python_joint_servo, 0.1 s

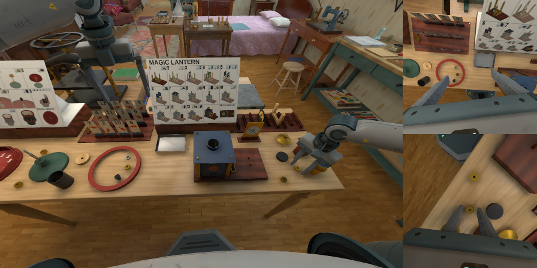R joints 93 83 -117 124 -104 71 -73, 407 -467 15, 0 0 -100, 89 46 0, 44. L joints 105 41 -85 102 -76 101 -107, 583 218 309, 0 0 -100, 18 -98 0, 128. Torso joints 696. Base. Camera 132 -7 609, 65 -5 -76, -8 -100 0
right.servo_j([1.630, 1.444, -2.034, 2.171, -1.808, 1.235, -1.279])
right.gripper.move(0.044)
left.servo_j([1.827, 0.720, -1.483, 1.787, -1.326, 1.771, -1.861])
left.gripper.move(0.128)
torso.move(0.696)
base.move(0.000, 0.000, 0.000)

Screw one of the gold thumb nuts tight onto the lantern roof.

right.servo_j([1.613, 1.438, -2.040, 2.164, -1.824, 1.214, -1.275])
